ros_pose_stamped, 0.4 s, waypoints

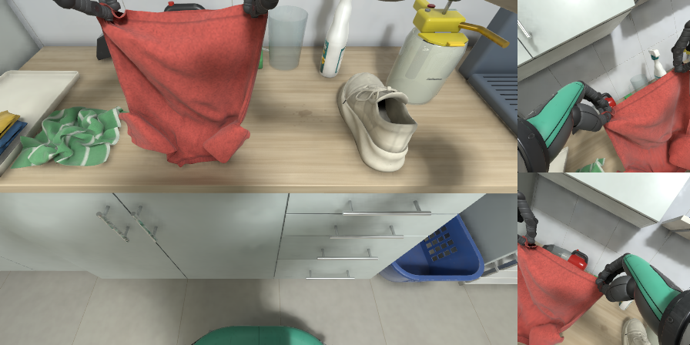R 509 4 1162, 45 31 -84, 85 12 51, 0, tips 17 47 122, 24 52 125, 6 53 125, -10 43 56, -22 42 51. L 514 210 1164, 45 -32 -83, -85 14 -51, 0, tips 16 -40 124, 23 -52 125, 8 -53 125, -10 -43 56, -22 -42 51. Base. Head 0 46. Camera 130 0 1294, 61 0 -80, 0 -100 0
right_pose: {position: {x: 0.5087, y: 0.0038, z: 1.1619}, orientation: {x: 0.604, y: 0.744, z: 0.275, w: 0.081}}
right_gripper: {position: 0.0000}
right_thumb: {thumb_x: 0.0167, thumb_y: 0.0469, thumb_z: 0.1219}
right_index: {index_x: 0.0243, index_y: 0.0524, index_z: 0.1247}
right_middle: {middle_x: 0.0063, middle_y: 0.0533, middle_z: 0.1245}
right_ring: {ring_x: -0.0100, ring_y: 0.0431, ring_z: 0.0559}
right_little: {little_x: -0.0217, little_y: 0.0416, little_z: 0.0511}
left_pose: {position: {x: 0.5136, y: 0.2100, z: 1.1636}, orientation: {x: -0.594, y: 0.751, z: -0.278, w: 0.079}}
left_gripper: {position: 0.0000}
left_thumb: {thumb_x: 0.0157, thumb_y: -0.0399, thumb_z: 0.1237}
left_index: {index_x: 0.0232, index_y: -0.0521, index_z: 0.1251}
left_middle: {middle_x: 0.0076, middle_y: -0.0528, middle_z: 0.1247}
left_ring: {ring_x: -0.0099, ring_y: -0.0427, ring_z: 0.0559}
left_little: {little_x: -0.0218, little_y: -0.0420, little_z: 0.0507}
base: {forward: 0.0000, left: 0.0000, turn_left: 0.000}
head: {pan: 0.001, tilt: 0.801}

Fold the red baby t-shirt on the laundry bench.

right_pose: {position: {x: 0.5123, y: 0.0037, z: 1.1689}, orientation: {x: 0.600, y: 0.744, z: 0.280, w: 0.093}}
right_gripper: {position: 0.0005}
right_thumb: {thumb_x: 0.0175, thumb_y: 0.0619, thumb_z: 0.1149}
right_index: {index_x: 0.0218, index_y: 0.0437, index_z: 0.1206}
right_middle: {middle_x: 0.0054, middle_y: 0.0450, middle_z: 0.1198}
right_ring: {ring_x: -0.0101, ring_y: 0.0427, ring_z: 0.0560}
right_little: {little_x: -0.0210, little_y: 0.0409, little_z: 0.0517}
left_pose: {position: {x: 0.5105, y: 0.2124, z: 1.1703}, orientation: {x: -0.599, y: 0.744, z: -0.284, w: 0.089}}
left_thumb: {thumb_x: 0.0178, thumb_y: -0.0607, thumb_z: 0.1147}
left_index: {index_x: 0.0207, index_y: -0.0415, index_z: 0.1203}
left_middle: {middle_x: 0.0057, middle_y: -0.0428, middle_z: 0.1194}
left_ring: {ring_x: -0.0103, ring_y: -0.0423, ring_z: 0.0560}
left_little: {little_x: -0.0214, little_y: -0.0418, little_z: 0.0509}
